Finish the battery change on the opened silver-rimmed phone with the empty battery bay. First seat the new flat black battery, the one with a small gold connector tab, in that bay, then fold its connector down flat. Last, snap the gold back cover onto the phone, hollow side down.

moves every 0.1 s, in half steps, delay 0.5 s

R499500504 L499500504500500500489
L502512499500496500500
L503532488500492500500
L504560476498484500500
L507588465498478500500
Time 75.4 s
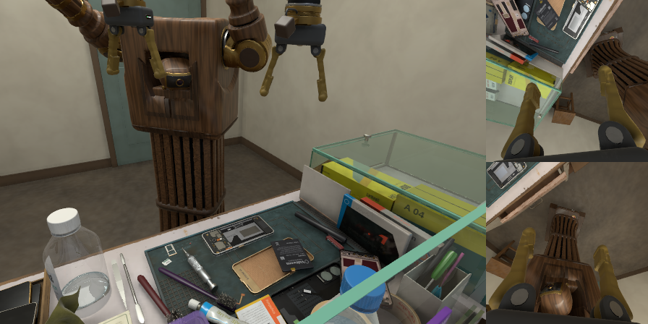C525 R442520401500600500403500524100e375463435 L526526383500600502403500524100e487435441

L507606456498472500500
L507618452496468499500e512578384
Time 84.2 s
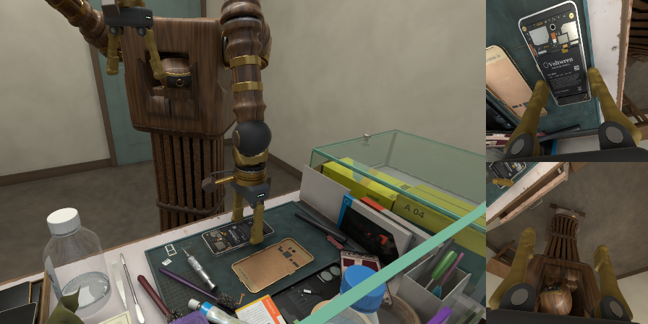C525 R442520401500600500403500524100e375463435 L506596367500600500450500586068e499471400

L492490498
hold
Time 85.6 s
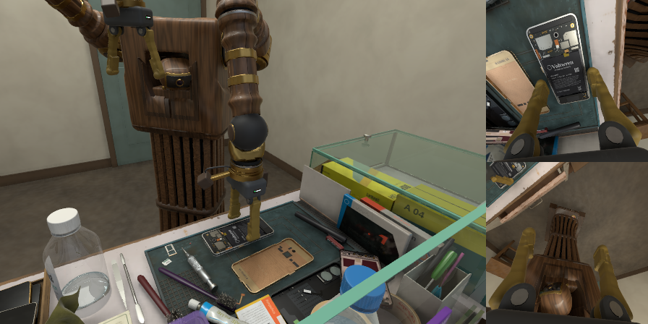C525 R442520401500600500403500524100e375463435 L504593365500600500450500587068e497469402

L501498504500500500460
L501498504500500500460
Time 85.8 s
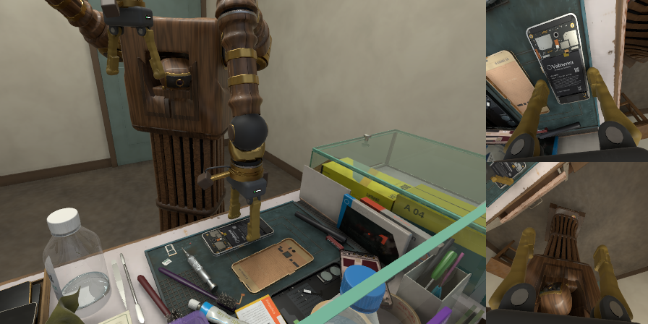C525 R442520401500600500403500524100e375463435 L504593365500600500450500587068e497469402

L501498502500500500460
L501500502500500500467
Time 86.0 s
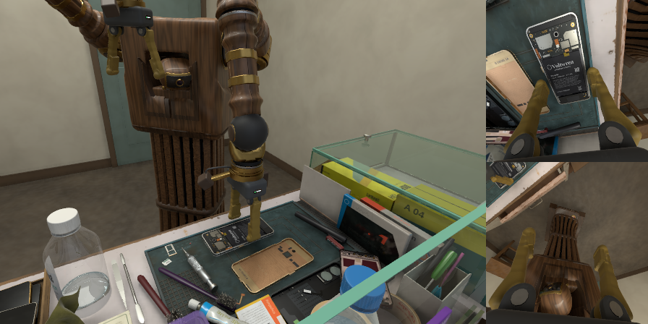C525 R442520401500600500403500524100e375463435 L504593365500600500450500587068e497469402

hold
hold
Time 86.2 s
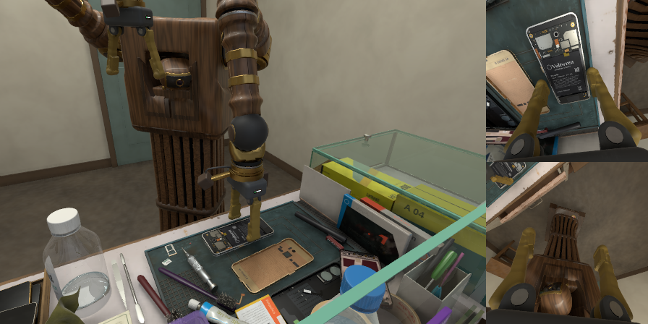C525 R442520401500600500403500524100e375463435 L504593366500600500450500587053e497469402

hold
hold
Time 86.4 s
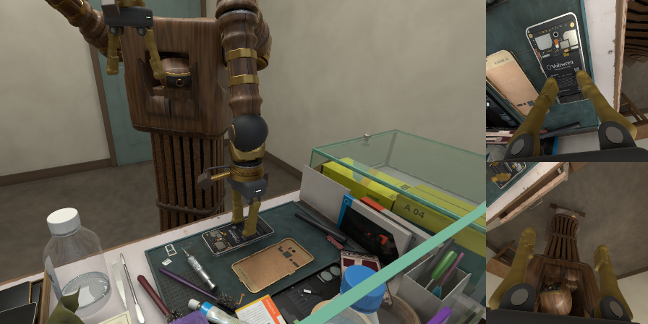C525 R442520401500600500403500524100e375463435 L504593366500600500450500587013e497469402

L501506502
L501514502498498500500
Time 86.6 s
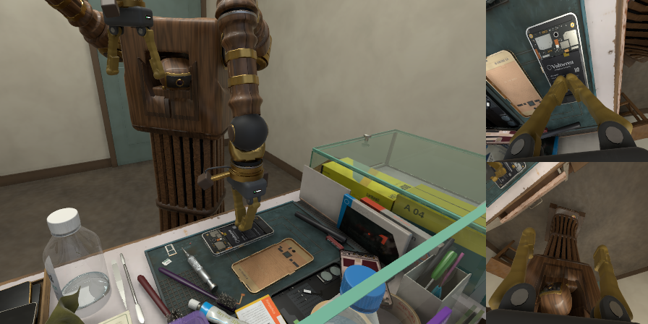C525 R442520401500600500403500524100e375463435 L504593366500600500450500587000e497469401

L501520502
L501518502
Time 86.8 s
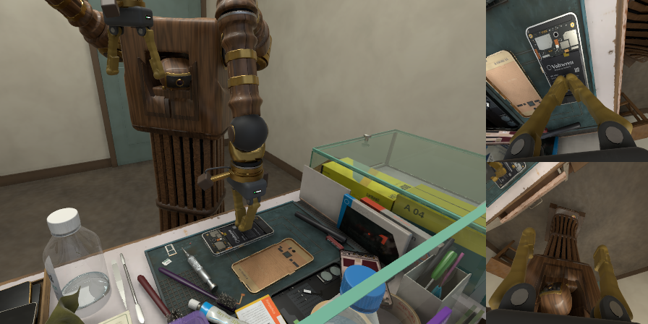C525 R442520401500600500403500524100e375463435 L504593365500600500450500587000e497469401

L501518504
L503516505
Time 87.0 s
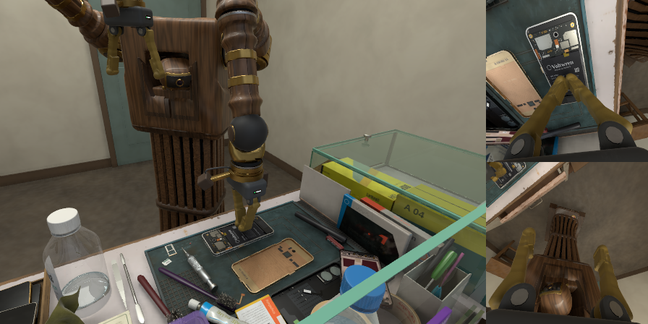C525 R442520401500600500403500524100e375463435 L504594365500600500450500587000e497469401

hold
hold
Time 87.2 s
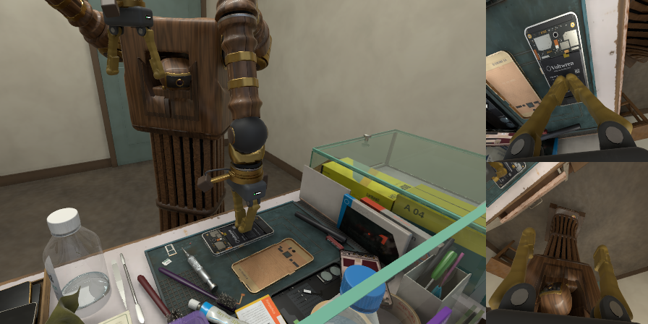C525 R442520401500600500403500524100e375463435 L504595365500600500450500586000e497471401

hold
L499500504
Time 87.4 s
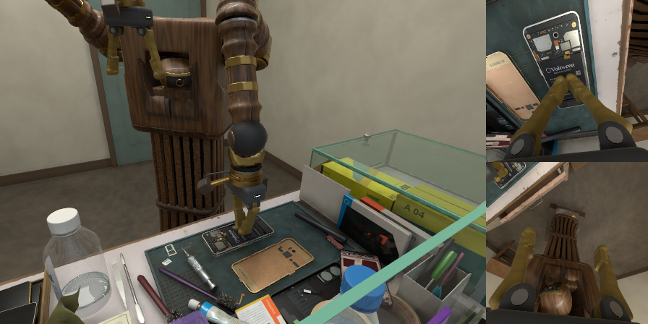C525 R442520401500600500403500524100e375463435 L504596365500600500449500586000e497471400

L496486501
L479480495
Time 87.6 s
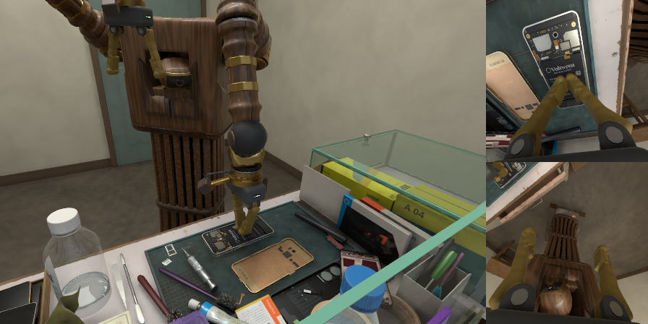C525 R442520401500600500403500524100e375463435 L504596365500600499449501586000e497471400

L462480489
L452486486e440530500
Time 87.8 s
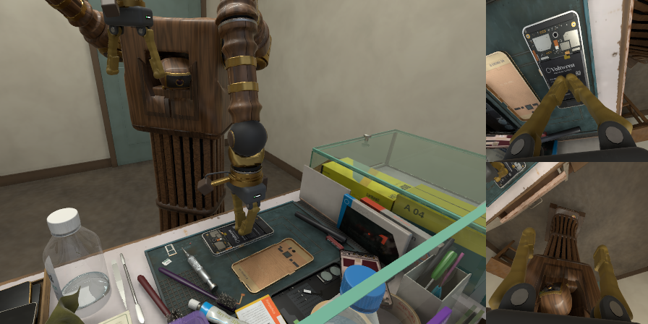C525 R442520401500600500403500524100e375463435 L504596365500600499449501586000e497471400

L454496485
L466504488
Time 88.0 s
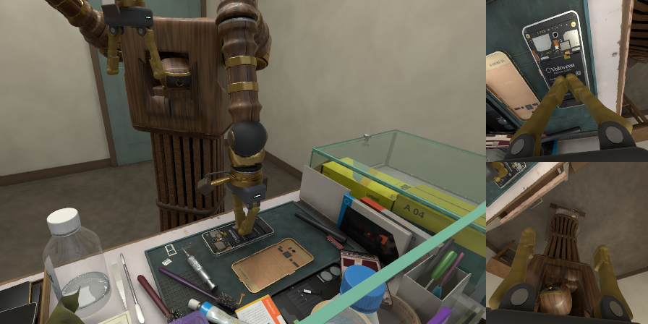C525 R442520401500600500403500524100e375463435 L504596365500600499449501586000e497471400

L481512495
L492516500
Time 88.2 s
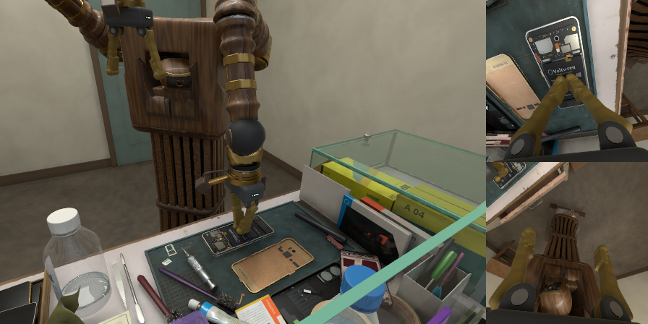C525 R442520401500600500403500524100e375463435 L502594364500600500449501586000e494470401

L498518501
hold
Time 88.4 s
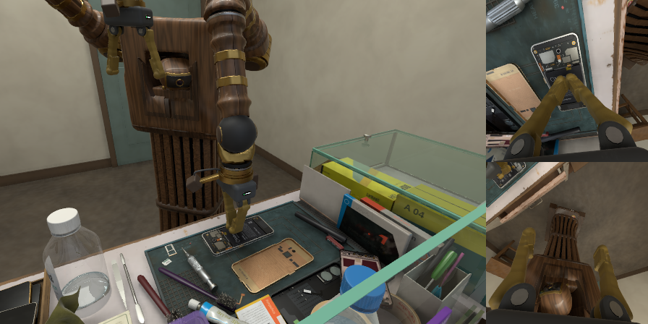C525 R442520401500600500403500524100e375463435 L497594363500600500449501586000e490471402

hold
L501496502
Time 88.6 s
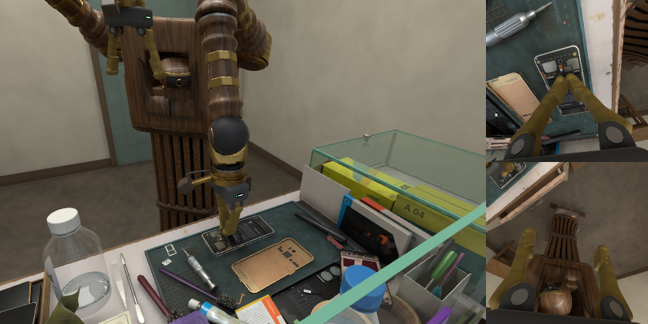C525 R442520401500600500403500524100e375463435 L495594362500600500449500586000e488472402

L501486502
L501476502
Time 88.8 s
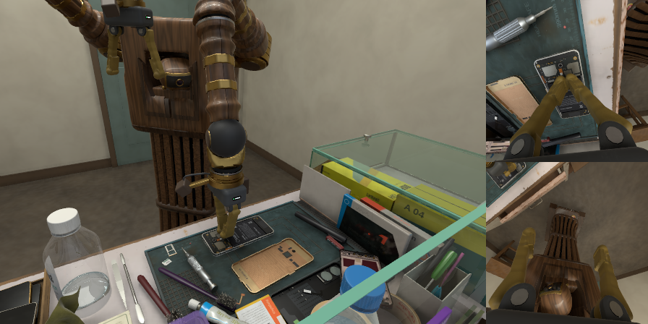C525 R442520401500600500403500524100e375463435 L495596362500600500449500586000e488473401

L501472504
L503478505
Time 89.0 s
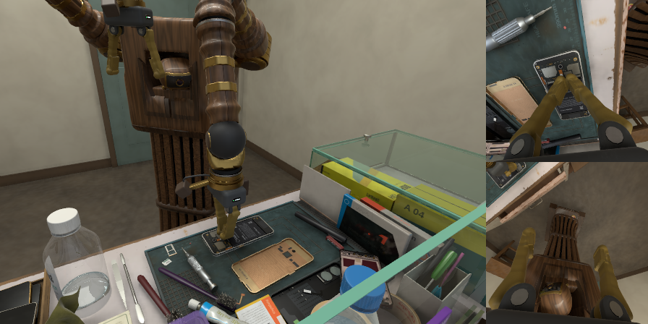C525 R442520401500600500403500524100e375463435 L495596362500600500449501586000e488473401

hold
hold
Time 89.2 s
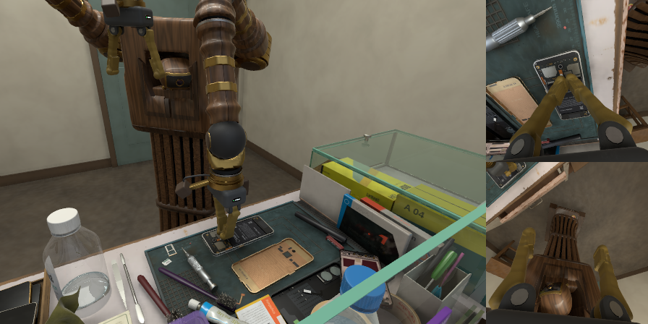C525 R442520401500600500403500524100e375463435 L495596361500600500449500586000e488473402

hold
L517490490500498500540
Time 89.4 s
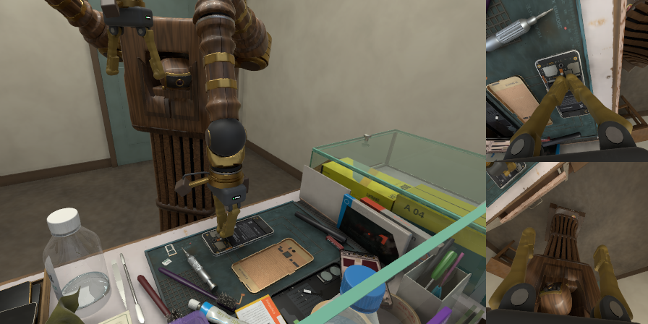C525 R442520401500600500403500524100e375463435 L495594362500600500449500586000e488472402

L535484474502498500540
L559484453502496500540
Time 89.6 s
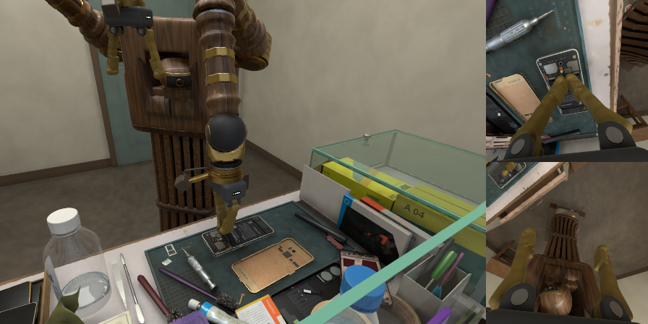C525 R442520401500600500403500524100e375463435 L495592362500600500449501586000e488470403

L574488440500496500540
L586494433500494500540e542564463
